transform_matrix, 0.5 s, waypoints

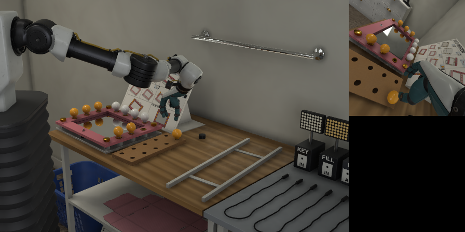R 365 -579 115, 1 0 -100, 71 71 1, 49, tips 15 15 124, 24 78 125, 6 79 125, -10 40 66, -21 39 59. Base. Camera -1496 -664 779, 94 3 -34, 3 -100 -1
matrix: -0.706 0.708 0.005 0.365 0.708 0.706 0.004 -0.579 0.000 0.007 -1.000 0.115; gripper: 0.049; thumb: 0.015 0.015 0.124; index: 0.024 0.078 0.125; middle: 0.006 0.079 0.125; ring: -0.010 0.040 0.066; little: -0.021 0.039 0.059
base: 0.000 0.000 0.000

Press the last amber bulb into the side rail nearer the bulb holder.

matrix: -0.707 0.707 0.001 0.346 0.707 0.707 0.006 -0.604 0.004 0.005 -1.000 0.103; thumb: 0.015 0.014 0.124
